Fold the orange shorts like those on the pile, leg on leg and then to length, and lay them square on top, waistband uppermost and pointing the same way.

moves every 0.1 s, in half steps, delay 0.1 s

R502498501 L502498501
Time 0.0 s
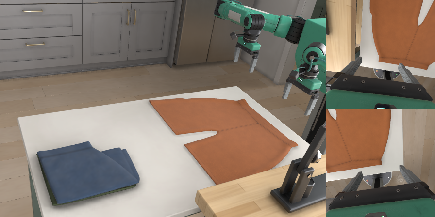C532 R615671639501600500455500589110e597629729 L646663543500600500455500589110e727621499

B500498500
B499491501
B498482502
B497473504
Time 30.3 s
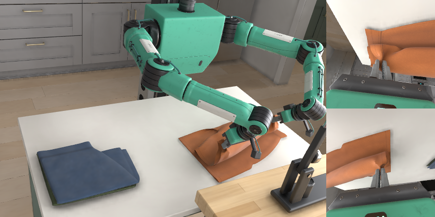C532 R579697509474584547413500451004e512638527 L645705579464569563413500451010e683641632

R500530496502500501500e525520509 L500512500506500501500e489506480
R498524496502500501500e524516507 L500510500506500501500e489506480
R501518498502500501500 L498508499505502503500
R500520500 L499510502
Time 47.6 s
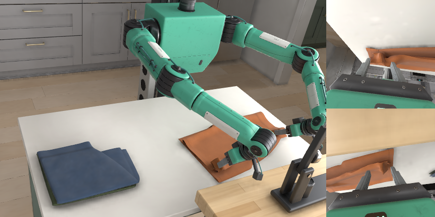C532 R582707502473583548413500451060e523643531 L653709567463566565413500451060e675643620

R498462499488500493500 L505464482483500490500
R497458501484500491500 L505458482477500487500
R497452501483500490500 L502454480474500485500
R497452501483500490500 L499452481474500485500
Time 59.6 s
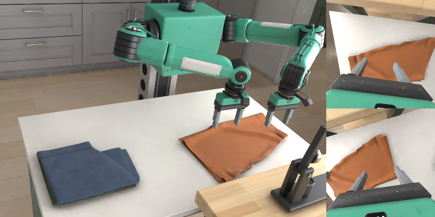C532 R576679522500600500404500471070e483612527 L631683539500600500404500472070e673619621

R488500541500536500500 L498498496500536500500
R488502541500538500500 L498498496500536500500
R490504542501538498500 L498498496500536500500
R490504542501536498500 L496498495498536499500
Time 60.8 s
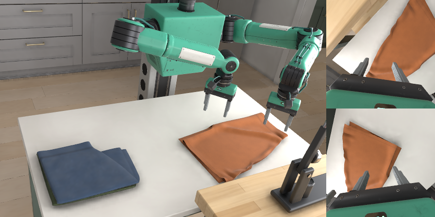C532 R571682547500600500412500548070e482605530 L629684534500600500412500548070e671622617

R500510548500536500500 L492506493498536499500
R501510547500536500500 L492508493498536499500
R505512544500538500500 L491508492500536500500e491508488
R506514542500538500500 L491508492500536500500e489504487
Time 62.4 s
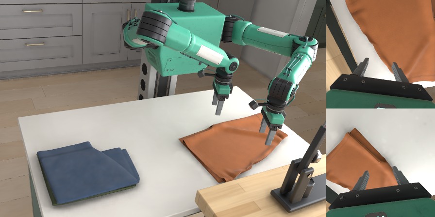C532 R578695572500600500502500600070e503598535 L619695528500600500502500600070e664630608

R509516512501538498500 L485516494500536500500
R508516509500538500500 L487516495500536500500
R509514508500536500500 L488516498500536500500
R509516508500536500500 L489516499500536500500e490512490
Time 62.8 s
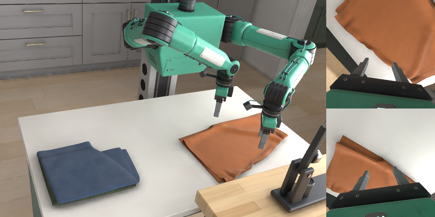C532 R580698574500600500529500596070e508599535 L616699526500600500529500596070e662633606

R510516503500536500500 L491514500500536500500e492506493
R510516503500536500500 L490514501500536500500
R511516501501536498500 L490516501499536502500
R511516501499534497500e518502505 L490516501499536502500
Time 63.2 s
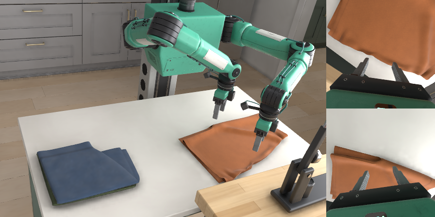C532 R583703574500600501556500583070e512599536 L614703526500600500556500583070e661635605

R510516499498534499500e519500506 L491516504500536500500
R511516497500536500500e519504504 L490516506498536499500
R510516494500536500500 L493516505498536499500
R508518493500536500500 L493518505500536500500
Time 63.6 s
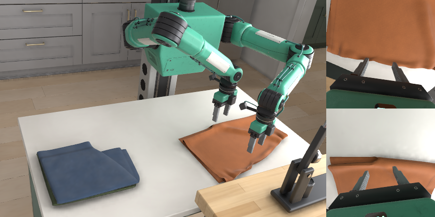C532 R585706573500600500574500567070e516599538 L613706527500600500574500567070e661637605

R509518492500536500500 L492518507500536500500
R509516492501534498500 L493516508500532500500
R505510496500520500500 L496508507500520500500
R501502498
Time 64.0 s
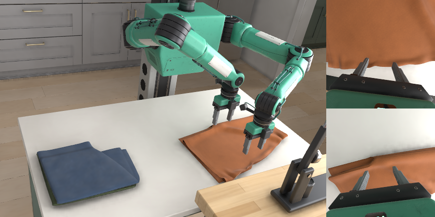C532 R587710571500600500587500549070e518601538 L612710528500600500587500549070e661640605

R499498502498500499500 L497498501
R499498502
hold
hold
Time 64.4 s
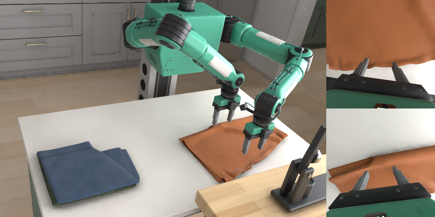C532 R587710571500600500587500549070e518601538 L611710527500600500587500549070e661640605

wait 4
R500506500 L499506502
R500514500 L499514502e496504495
R500520500 L499520502
R501524498 L499522502
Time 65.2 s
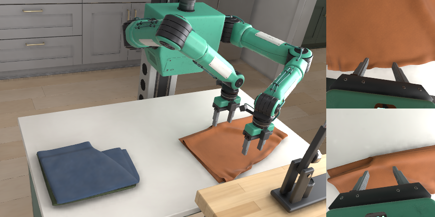C532 R587712571500600500587500549070e520602538 L611712527500600500587500549070e661640604

R500526500 L498526503
R498526499 L498524503
R501520498 L499520502
R500516500 L499516502
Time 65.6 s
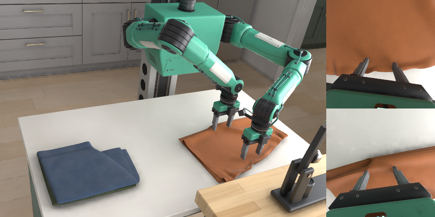C532 R587717571500600500587500549070e522606537 L611717528500600500587500549070e661643604

R499508502
L498502503
hold
L499498502
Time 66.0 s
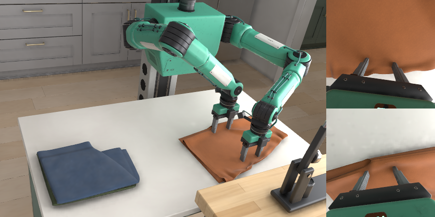C532 R587719571500600500587500549070e522607537 L611719528500600500587500549070e661644604

hold
hold
hold
L500498500
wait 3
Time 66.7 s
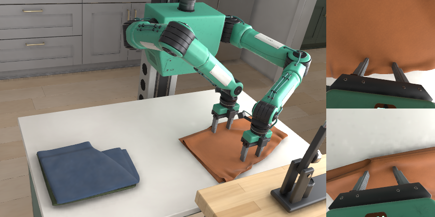C532 R587719571500600500587500549070e522607537 L612719528500600500587500549070e660644604

R499502502 L497502501
R499506502 L497504501
R500506500 L499506502
R498506499 L499506502
L499506502
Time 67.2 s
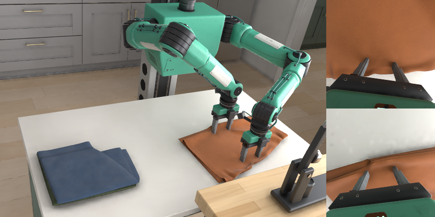C532 R587720571500600500587500549070e522608537 L611720528500600500587500549070e660645604

hold
hold
R499504502
hold
R497504501
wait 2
R497504501500500500490 L499506502500500500490
R497504501500500500490 L499506502500500500490
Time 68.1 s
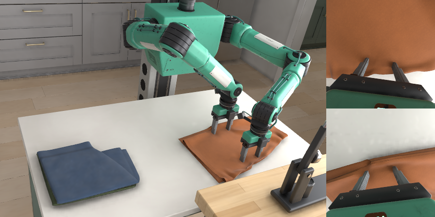C532 R587720571500600500587500549068e522608537 L611720528500600500587500549070e660645604

R497504501502500501494 L499506502500500500490
L499506502500500500495
hold
hold
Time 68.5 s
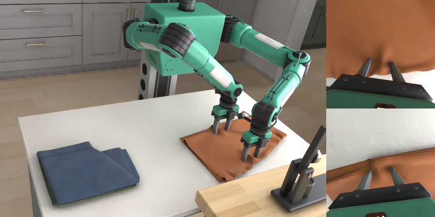C532 R587720570500600500587500549055e522608537 L611720528500600500587500549056e660645604

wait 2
R499504502500500500490 L499506502501500498490
R499504502500500500490 L499506502501500498490
R497504501500500500497 L499506502500500500497
hold
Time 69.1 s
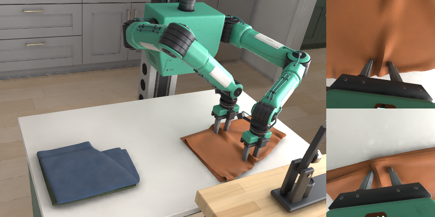C532 R587720570500600500587500549043e522608537 L611720528500600500587500549044e660645604

hold
hold
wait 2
R499504502500500500490 L501506503500500500490
R499504502500500500490 L501506503500500500490
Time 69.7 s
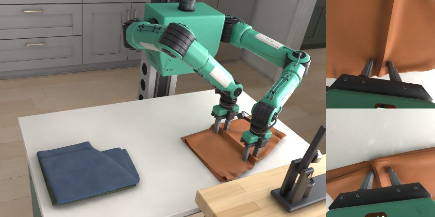C532 R587720570500600500587500549042e522608537 L611720528500600500587500549036e660645604

R497504501500500500490 L500506500500500500493
R497504501500500500495
L499506502
hold
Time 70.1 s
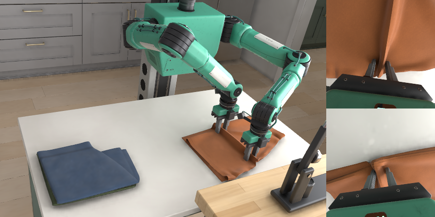C532 R587720570501600500587499549029e522608537 L611720527500600500587500549029e660645604

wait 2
R497504501499500502490 L501506503501500498490
R497504501499500502490
R498506503500500500496 L499506502500500500497
hold
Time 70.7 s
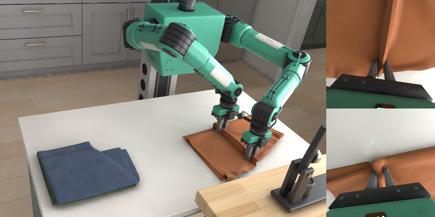C532 R588720570500600500587500549017e522608537 L611720528500600500587500549018e660645604

hold
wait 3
R496506502500500500492 L499506502500500500491
R496506502500500500492 L499506502500500500491
R497506501502500501495 L499506502500500500494
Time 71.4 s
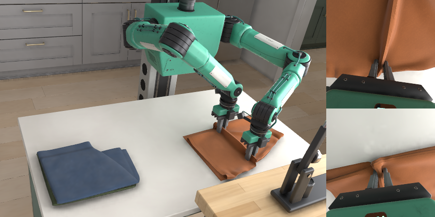C532 R588720570501600500587500549010e522608537 L611720528500600500587500549012e660645604

R497506501502500501495 L499506502500500500494
L500506500502502501494
L499506502502502501494
L499506502500500500495
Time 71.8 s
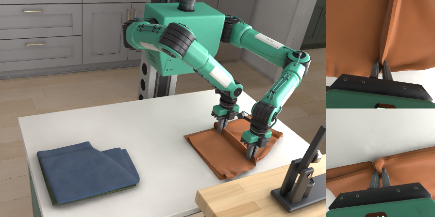C532 R588720570501600500587499549009e522608537 L611720528500600500587500549011e660645604

hold
hold
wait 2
R496498502 L499498502
R496488502 L499490502
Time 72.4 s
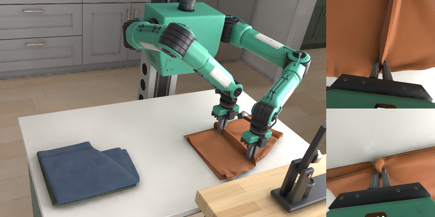C532 R588720570500600500587499549009e522608537 L611720528500600500587500549011e660645604

R497480501e497486505 L499480502
R499472502e495484504 L499474502e498484499
R498466503 L499468502
R498464503 L497464501
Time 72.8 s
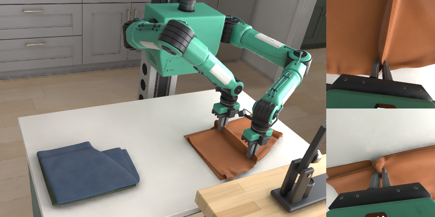C532 R587716570500600500587500549008e520604537 L612716528500600500587500549010e661641604

R499464502 L497462501
R499462502 L499462502
R499460502 L499460502
R498458503 L499458502
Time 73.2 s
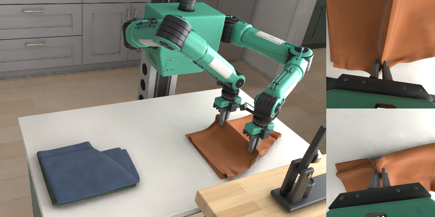C532 R587708570500600500587500549008e517600538 L611708528500600500587500549010e661638605

R496460502 L499458502
R497460501 L499460502e497478498
R499462502 L500462500
R499464502 L500464500
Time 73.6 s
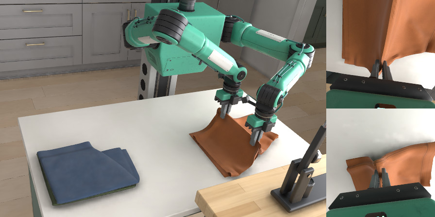C532 R587700570500600500587500549008e514596539 L611699528500600500587500549010e661633605

R499468502 L499468502
R499470502 L499470502
R498474503 L499474502
R499478502 L499478502
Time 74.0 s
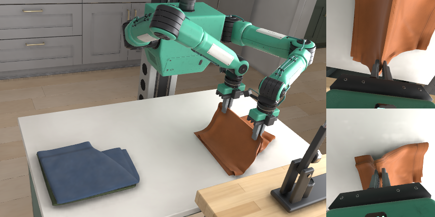C532 R587693570500600500587500549008e512593539 L611693528500600500587500549010e662630606

hold
R497494501
L499498502
hold
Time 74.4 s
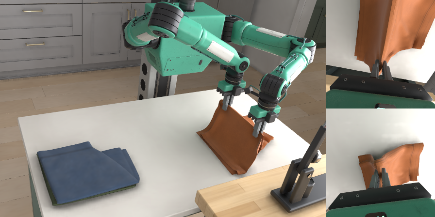C532 R587691570500600500587500549008e511592540 L611691528500600500587500549010e661630606

hold
R498490503 L497488501
R498480503 L497478501
R499474502 L499472502
R499472502 L499472502
